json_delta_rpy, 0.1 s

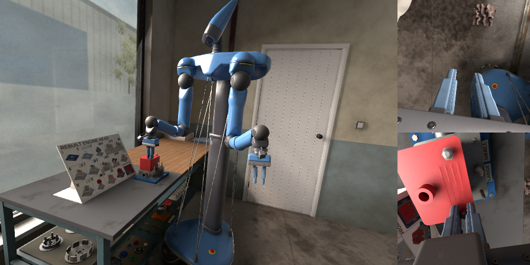R 387 -201 149, 0 0 -100, -31 95 0, 12. L 287 471 183, 10 14 -98, 26 -96 -11, 24. Base. Camera 1111 738 527, -78 -60 -17, -62 78 8

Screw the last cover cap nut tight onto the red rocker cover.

{"right": {"rotation": {"roll": 0.0, "pitch": 0.0, "yaw": -0.5}, "grip": 0.09}}
